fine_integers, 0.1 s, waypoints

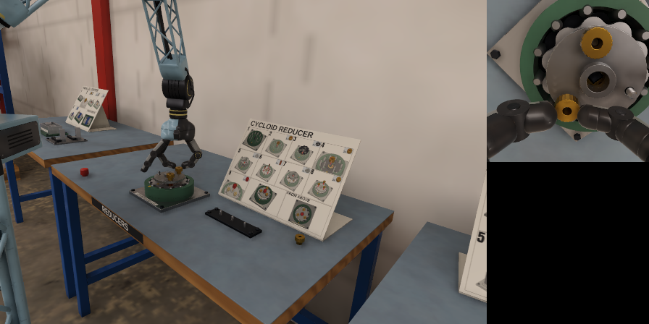R 443 -412 95, 0 0 -100, -2 100 0, 18, tips 0 -22 158, 30 111 167, 0 19 160, -30 111 168. Camera -582 -553 432, 95 -8 -29, -7 -100 5
44317,-41167,9526,376,-31404,-54,1751,0,-2195,15809,3034,11105,16743,0,1886,16041,-3035,11065,16796

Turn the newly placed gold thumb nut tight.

44245,-41244,9460,-10236,-29625,-3,297,0,-432,14777,3034,10021,17394,0,-921,14298,-3034,9961,17463
